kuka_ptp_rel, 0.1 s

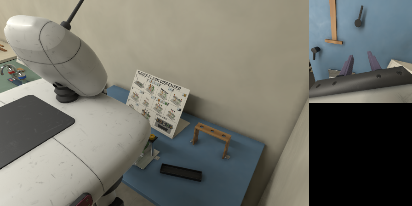R joints -90 94 90 76 88 92 83, 612 487 97, -3 3 -100, 93 36 -1, 42. Torso joints 627. Base. Camera -49 -417 852, 67 49 -56, 59 -81 -1

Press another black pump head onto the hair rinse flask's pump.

PTP_REL {A1 1.07, A2 -1.05, A3 0.31, A4 -5.52, A5 -0.02, A6 -0.60, A7 5.85}
